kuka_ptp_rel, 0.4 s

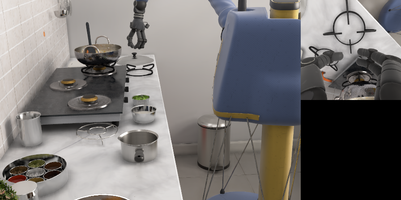R joints 146 61 -136 112 -73 26 0, 682 -438 163, 12 18 -98, -73 68 3, 35, tips 0 -32 158, 15 26 160, -15 26 160. Torso joints 526. Base. Camera 43 1925 658, 22 -92 -32, -98 -22 -4

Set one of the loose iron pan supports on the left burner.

PTP_REL {A1 -5.58, A2 3.48, A3 3.01, A4 1.40, A5 2.98, A6 -4.12, A7 -5.88}
GRIP(27.3)
SET_thumb({thumb_x 0.0, thumb_y 4.8, thumb_z -0.8})
SET_index({index_x 0.0, index_y -1.8, index_z -0.5})
SET_middle({middle_x 0.0, middle_y -3.2, middle_z -0.2})
SET_base({forward 0.0, left 0.0, turn_left 0.04})
